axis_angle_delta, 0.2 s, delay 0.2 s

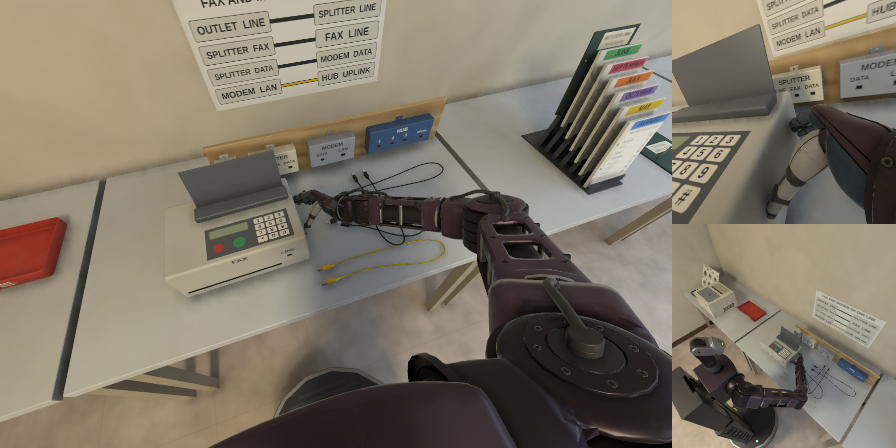R 562 -71 80, 6 83 -55, 100 -7 1, 81, tips -2 -16 99, 12 93 102, 2 92 104, -11 90 102, -23 88 86. Base. Head -19 55. Camera 117 -35 655, 54 -18 -82, -32 -95 -1

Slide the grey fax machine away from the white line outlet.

position: -0.5 5.6 -0.1; rotation: 0.61 0.04 0.79 1.7; thumb: 2.7 1.2 0.7; index: 1.0 -0.8 0.4; middle: 0.2 -0.3 0.2; ring: 0.0 0.0 0.0; little: 0.0 0.0 0.0
base: 0.0 0.0 0.1
